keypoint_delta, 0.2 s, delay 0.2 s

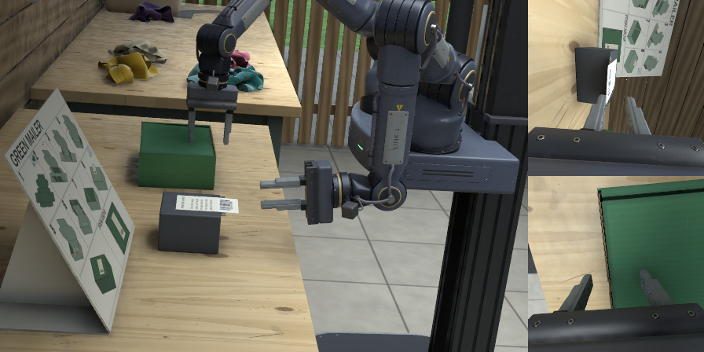R -80 549 1935, -1 100 0, -99 -1 -12, 68. L 51 538 1543, -99 13 -5, -13 -99 0, 28. Base. Camera 637, 3 31 95, 100 -9 0

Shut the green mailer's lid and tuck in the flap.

R486476508493499499513501501 L486512499501504500500495500 B500500500
